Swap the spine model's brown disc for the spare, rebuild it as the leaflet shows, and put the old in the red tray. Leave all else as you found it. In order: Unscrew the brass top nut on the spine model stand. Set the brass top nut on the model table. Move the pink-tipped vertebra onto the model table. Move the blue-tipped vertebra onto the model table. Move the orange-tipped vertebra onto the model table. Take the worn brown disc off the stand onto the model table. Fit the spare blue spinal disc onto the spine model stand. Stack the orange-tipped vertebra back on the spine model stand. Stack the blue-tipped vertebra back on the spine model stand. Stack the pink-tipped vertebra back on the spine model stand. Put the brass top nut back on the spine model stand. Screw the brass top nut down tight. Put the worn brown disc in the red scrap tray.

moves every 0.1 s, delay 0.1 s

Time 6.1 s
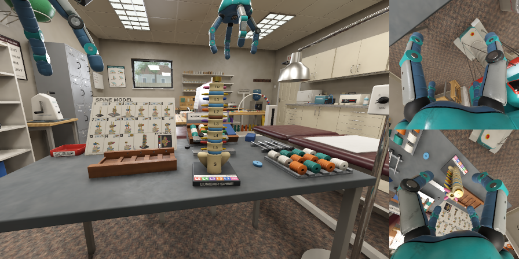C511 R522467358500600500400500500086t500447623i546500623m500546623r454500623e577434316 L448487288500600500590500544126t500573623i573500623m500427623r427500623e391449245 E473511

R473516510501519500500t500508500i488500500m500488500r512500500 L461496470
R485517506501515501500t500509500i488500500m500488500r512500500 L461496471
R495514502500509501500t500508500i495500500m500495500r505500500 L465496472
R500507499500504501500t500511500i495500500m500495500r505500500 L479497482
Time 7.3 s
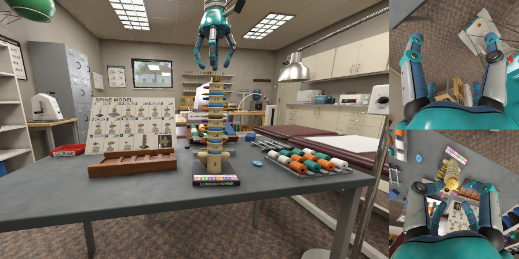C511 R515474361500600500403500523050t500468623i531500623m500531623r469500623e571436319 L429486275500600500590500544126t500573623i573500623m500427623r427500623e376450228 E473511

hold
hold
R503504498 L484498487
R506509496 L467496475
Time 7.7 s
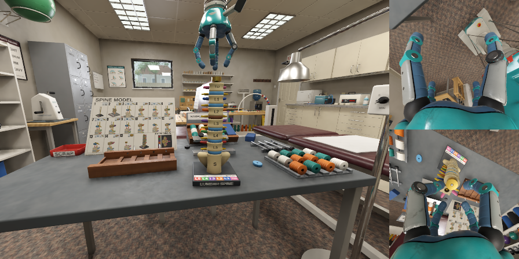C511 R516476360500600500403500523050t500468623i531500623m500531623r469500623e572436319 L424485271500600500590500544126t500573623i573500623m500427623r427500623e374451225 E473511

R506513495 L462496470
R504515497 L467497474
R503514499 L476497482
R501511499 L484497487
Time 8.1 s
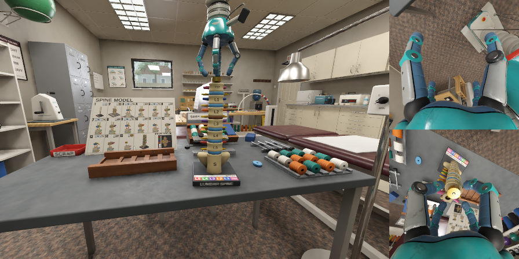C511 R517482359500600500403500523050t500468623i531500623m500531623r469500623e575439319 L412485262500600500590500544126t500573623i573500623m500427623r427500623e367452209 E473511

R500505499 L492498492
hold
hold
Rt500503500i496500500m500495500r504500500
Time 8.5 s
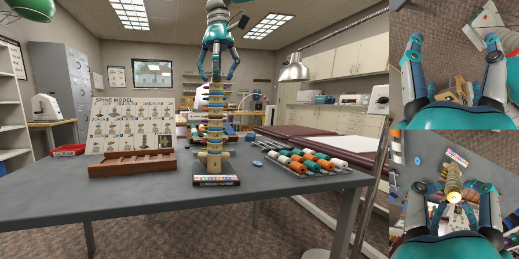C511 R517483360500600500403500524050t500468623i531500623m500531623r469500623e576439320 L410485261500600500590500543126t500573623i573500623m500427623r427500623e367453206 E473511

Rt500504500i495500500r505500500
Rt500504500i495500500m500495500r505500500
Rt500504500i495500500m500495500r505500500
Rt500504500i495500500m500495500r505500500
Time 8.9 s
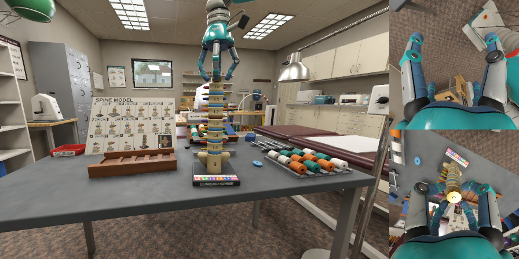C511 R517483360500600500403500523039t500473623i526500623m500525623r474500623e576439320 L410485261500600500590500544126t500573623i573500623m500427623r427500623e367453206 E473511

Rt500504501i495500500m500495500r505500500
Rt500504501i495500500m500494500r506500500
Rt500505500i495500500m500494500r506500500
Rt500506500i494500500m500494500r506500500
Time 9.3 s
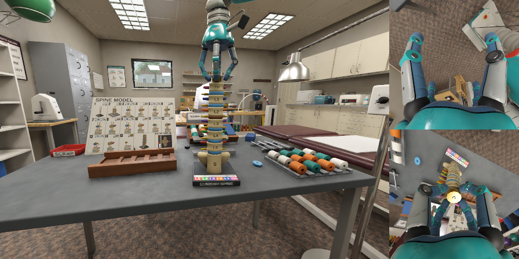C511 R517483360500600500403500523029t500478624i521500623m500520624r479500624e576439320 L410485261500600500590500544126t500573623i573500623m500427623r427500623e367453206 E473511

Rt500506500i494500500m500499500r501500500
Rt500505500i494500500
Rt500502499i497500499m500496498r504500498
Rt500507496i488500494m500485494r515500494
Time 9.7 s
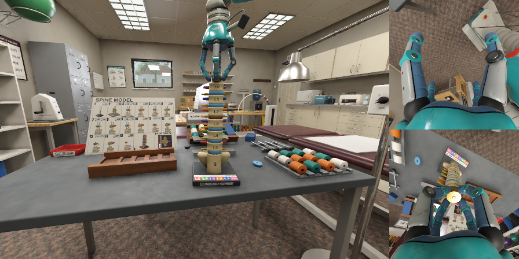C511 R517483359500600500403500523024t500482624i517500624m500520624r480500624e576439320 L410485261500600500590500544126t500573623i573500623m500427623r427500623e367453206 E473511

Rt500513493i481500489m500478489r522500489
Rt500513493i480500489m500478489r522500489
Ri480500489
Rm500479489r522500489
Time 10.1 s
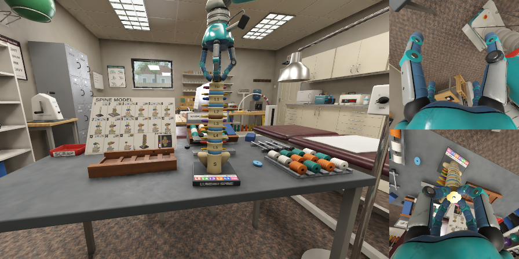C511 R517483360500600500403500523022t500483623i516500623m500518623r482500623e576439320 L410485261500600500590500544126t500573623i573500623m500427623r427500623e367453206 E473511

Rt500513493i480500488m500478488r522500488
Ri479500488r523500488
R501499499500496500500t500514492i478500487m500477487r523500487
R500498499500477500500r524500487
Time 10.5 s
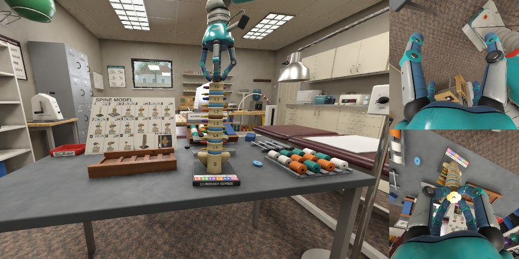C511 R517483360500600500402500521021t500483623i516500623m500518623r482500623e576439320 L410485261500600500590500544126t500573623i573500623m500427623r427500623e367453206 E473511

R500498499500456500500t500515492i477500486m500475486r525500486
R500498499500446499500t500517491i474500484m500473484r527500484
R500498499500444499500
R500498499500444500500
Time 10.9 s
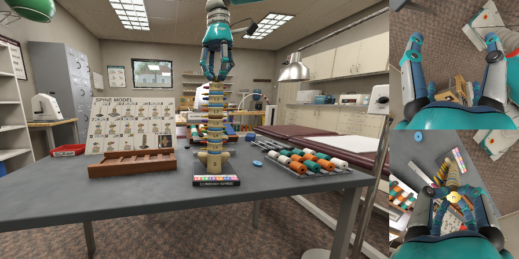C511 R517483360501600500418500442021t500483623i516500623m500517623r482500623e576442321 L410485261500600500590500544126t500573623i573500623m500427623r427500623e367453206 E473511

R500498499500443500500e501503501
R500498499500444500500
R500498499500444500500
R500499498500444500500
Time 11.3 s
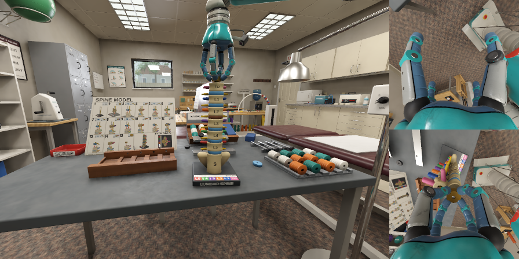C511 R517483360500600500488500401021t500483623i516500623m500517623r482500623e576444322 L410484261500600500590500544126t500573623i573500623m500427623r427500623e367453206 E473511

R500499498500443499500
R500498498500444499500
R500498498500445500500
R500499498500444500500
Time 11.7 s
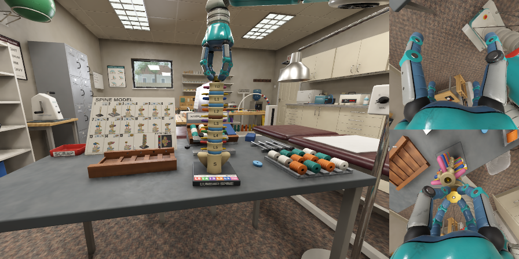C511 R517483360500600500557500418021t500483623i516500623m500517623r482500623e576447323 L410485261500600500590500544126t500573623i573500623m500427623r427500623e367453206 E473511

R500499498500443499500e500502501
R500498498500444499500
R500498497499444500500
R500499497499445500500
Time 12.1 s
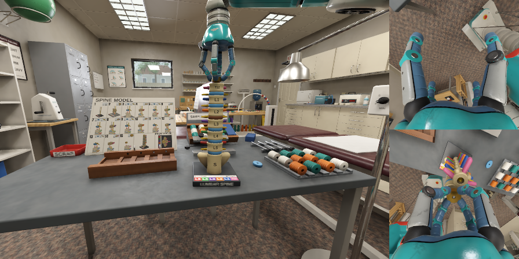C511 R517483360500600500600500499021t500483623i517500623m500517623r482500623e576448324 L410485261500600500590500544126t500573623i573500623m500427623r427500623e367453206 E473511

R500499497500444499500
R501498497500444499500
R501499498500444500500
R501499498500444500500
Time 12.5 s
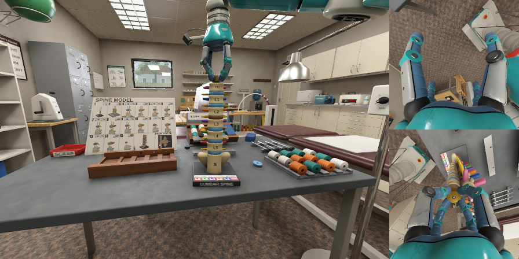C511 R517483360500600501576500565021t500483623i517500623m500517623r482500623e576451325 L410485261500600500590500544126t500573623i573500623m500427623r427500623e367453206 E473511

R501498498500443499500
R501499498500443499500e500497499
R501499498500444500500e502493497
R501498498500444500500
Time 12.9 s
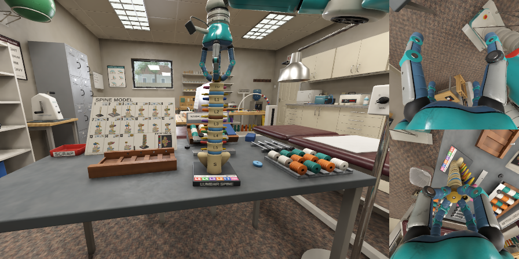C511 R517483360500600501501499600021t500483623i517500623m500518623r482500623e576450324 L410485261500600500590500544126t500573623i573500623m500427623r427500623e367453206 E473511

R501498498499444499500
R501499498500444499500
R501499499500448500500
R501499499500468500500
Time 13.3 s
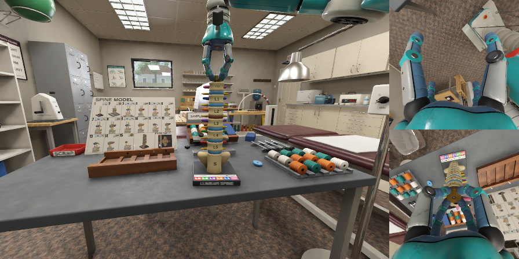C511 R517483360500600500428499570021t500483623i516500623m500517623r482500623e576452325 L410484261500600500590500544126t500573623i573500623m500427623r427500623e367452206 E473511

R501499499500488499500
hold
R501499499500500500500
R501499499500501500500t500513493i479500488m499480489r521500489
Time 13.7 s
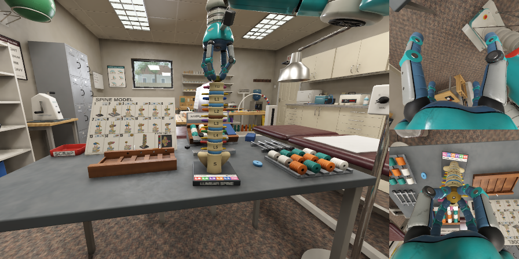C511 R517483360500600500421500562021t500483623i516500623m500517623r482500623e576452325 L410484261500600500590500544126t500573623i573500623m500427623r427500623e367452206 E473511

R501499499500506500500t500505498i492500497m500493497r507500497
R501499499500514500500t500499500i501500500m500501500r499500500
R501499499500532500500t500498500i502500500m500502500r498500500
R501499499500550500500t500497500i503500500m500502500r497500500e501494498
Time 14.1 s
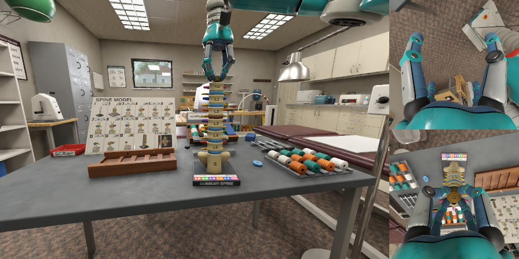C511 R517483360500600500439500579025t500481623i519500624m500520624r480500624e575452325 L410484261500600500590500544126t500573623i573500623m500427623r427500623e367453206 E473511

R500498499501558501500t500496500i504500500m500503500r497500500
R500498499501560501500t500495500i506500499m500504499r496500499
R500499499500560501500t500497500i504500499
R500498499500559500500t500498500r498500500
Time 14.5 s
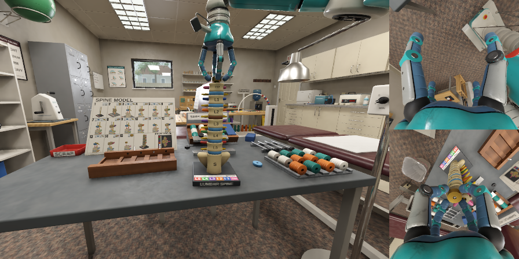C511 R517483360500600500523500597034t500476623i523500623m500524623r476500623e576450324 L410485261500600500590500544126t500573623i573500623m500427623r427500623e367453206 E473511

R501498499500559500500i501500500m500501500e501493497
R501498499500559500500
R501498499501560501500
R500499499501559501500
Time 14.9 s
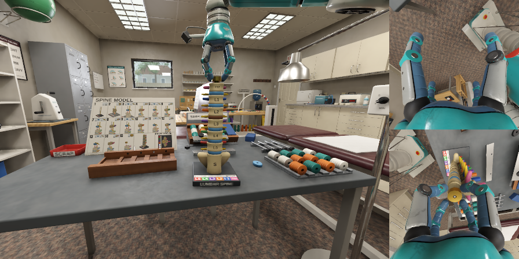C511 R517483360500600501594500534035t500476623i524500623m500525623r475500623e576447323 L410485261500600500590500544126t500573623i573500623m500427623r427500623e367453206 E473511

R500499499500560500500
R500498499500560500500e499493497
R500498499501559500500
R501498499501560501500
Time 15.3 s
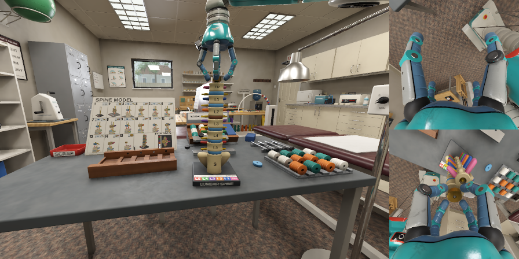C511 R517483359501600501585500448035t500476623i524500623m500525623r475500623e576445322 L410485261500600500590500544126t500573623i573500623m500427623r427500623e367453206 E473511

R501499499500559501500
R501499500500559500500
R500498500500559500500e499492496
R500498499501559500500
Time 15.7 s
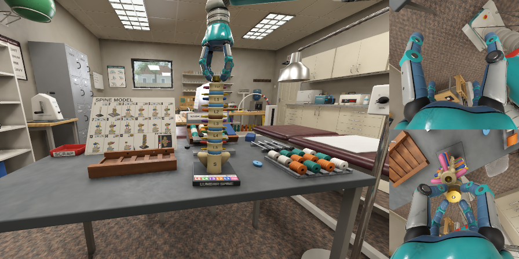C511 R517483360501600500514500401035t500476623i524500623m500525623r475500623e576442321 L410485261500600500590500544126t500573623i573500623m500427623r427500623e367453206 E473511

R501498499501559500500
R501499499500560501500
R500498499500559501500
R500498499500559500500
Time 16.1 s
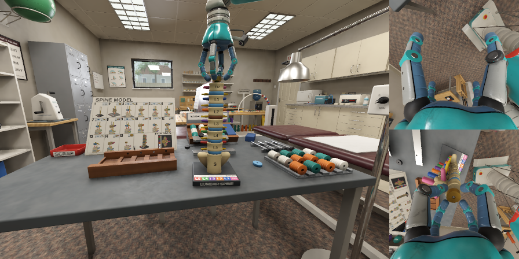C511 R517483360500600500440500420035t500476623i524500623m500525623r475500623e576440320 L410485261500600500590500544126t500573623i573500623m500427623r427500623e367453206 E473511

R500499499501560500500e498491496
R501499499501559500500
R501498499500559501500
R500498499500555501500
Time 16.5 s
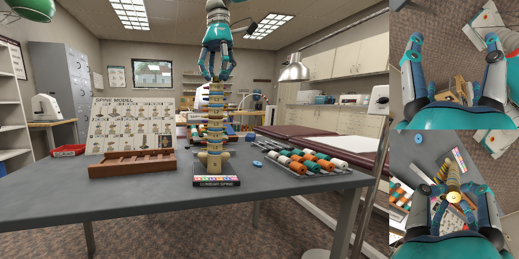C511 R517483360500600500400500496035t500476623i524500623m500525623r475500623e575437319 L410485261500600500590500544126t500573623i573500623m500427623r427500623e367453206 E473511

R500499500500535500500
hold
R501499499
R501498499
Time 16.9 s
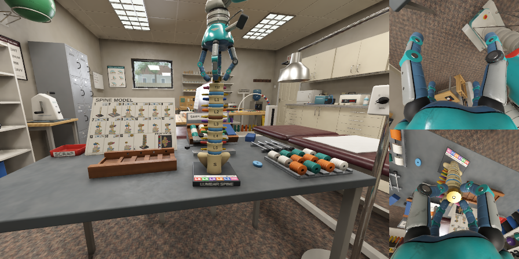C511 R517483360500600500404500527035t500476623i524500623m500525623r475500623e575436318 L410485261500600500590500544126t500573623i573500623m500427623r427500623e367453206 E473511

Rt500504500i496500500m500496500r505500500
R500498499500494500500t500505500m500495500r506500500
R500499499500485500500t500505500i495500500m500495500r506500500
R501499499500467500500t500505500i495500500m500495500r506500500
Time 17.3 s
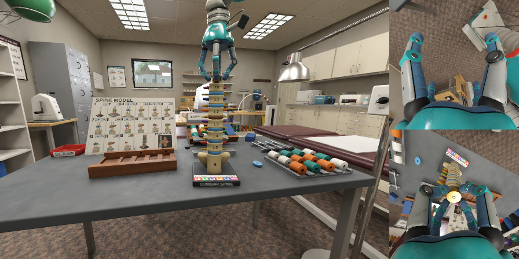C511 R517483360500600500401500517027t500480623i521500623m500521623r480500624e575437318 L410485261500600500590500544126t500573623i573500623m500427623r427500623e367453206 E473511

R501499499500451500500t500505500i495500500m500495500r501500499
R500498499500443500500t500499500i495500500m500499500r501500499
R500498499500441500500t500504498i495500498m500494497r508500497e500504502
R500498499500440499500t500511494i487500493m500485492r518500492
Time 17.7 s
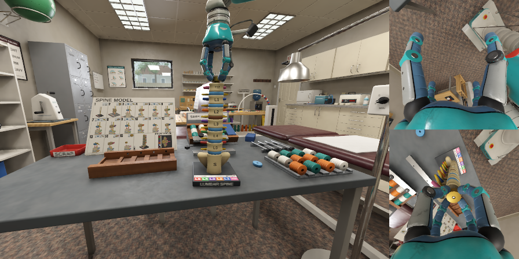C511 R517483360500600500426500432024t500481623i518500624m500519623r481500624e576439320 L410485261500600500590500544126t500573623i573500623m500427623r427500623e367452206 E473511

R500498499500441499500t500515493i482500490m500481490r522500489
R500498499500441500500r521500490
R500498499500440500500r520500490
R500498498500440500500
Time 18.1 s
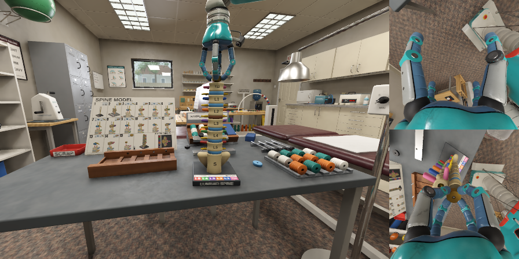C511 R517483360500600500495500400022t500482623i517500623m500517623r482500623e576442321 L410484261500600500590500544126t500573623i573500623m500427623r427500623e367453206 E473511

R500498498500440500500
R500498498500440499500t500514493i481500490r520499490e500504502
R500498498500441499500t500516491i479499487m500480489r523499487
R500498498499440500500t500518490i477499485m500478487r525499485
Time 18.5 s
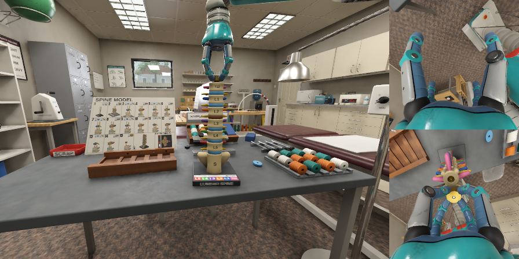C511 R517483360501600501574500433022t500482623i517500623m500517622r482500623e576444322 L410485261500600500590500544126t500573623i573500623m500427623r427500623e367453206 E473511

R500498498499440500500i476499485m500477487r526499485
R500498498500441499500t500518490i476499485r526499485e500503501
R500498498500441500500i476499485r526499485
R500498498500441500500
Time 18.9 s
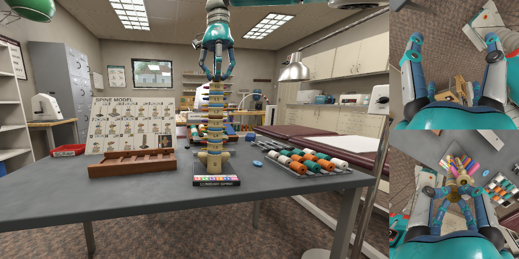C511 R517483360500600500599500515021t500483623i517500623m500517622r482500623e576446323 L410485261500600500590500544126t500573623i573500623m500427623r427500623e367453206 E473511

R501498498500440500500
R501498498500441499500
R501498498500440499500
R501498498500441500500e500502501
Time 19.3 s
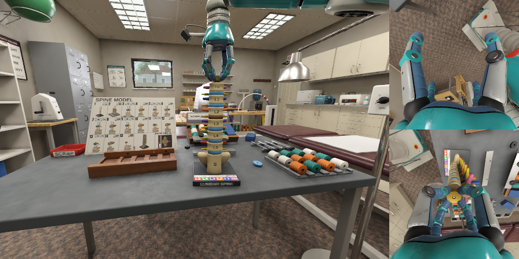C511 R517483360500600501550499586021t500483623i517500623m500517622r482500623e576449324 L410485261500600500590500544126t500573623i573500623m500427623r427500623e367453206 E473511

R501498498500440500500
R501498498500441500500i476499485r526499485
R501498498500441499500i476499485m500476486r526499485
R501498498500440499500i476499485r526499485
